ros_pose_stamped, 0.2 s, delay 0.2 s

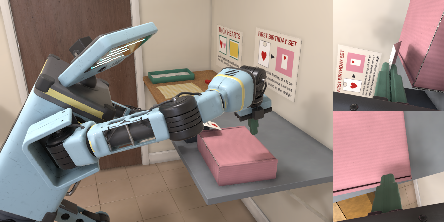R 686 -191 183, 20 17 -96, 98 -1 20, 0. L 555 37 133, 100 -7 -7, -7 0 -100, 0. Base. Camera 170 -1101 672, 21 90 -37, 97 -24 -4
right_pose: {position: {x: 0.6858, y: -0.1913, z: 0.1828}, orientation: {x: 0.697, y: 0.705, z: 0.133, w: 0.011}}
right_gripper: {position: 0.0000}
left_pose: {position: {x: 0.5546, y: 0.0374, z: 0.1334}, orientation: {x: -0.499, y: 0.533, z: -0.502, w: 0.464}}
left_gripper: {position: 0.0000}
base: {forward: 0.0000, left: 0.0000, turn_left: 0.000}

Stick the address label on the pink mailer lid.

right_pose: {position: {x: 0.6858, y: -0.1914, z: 0.1829}, orientation: {x: 0.697, y: 0.705, z: 0.134, w: 0.011}}
left_pose: {position: {x: 0.5759, y: -0.0090, z: 0.1335}, orientation: {x: -0.501, y: 0.546, z: -0.498, w: 0.450}}
base: {forward: 0.0001, left: 0.0000, turn_left: 0.000}
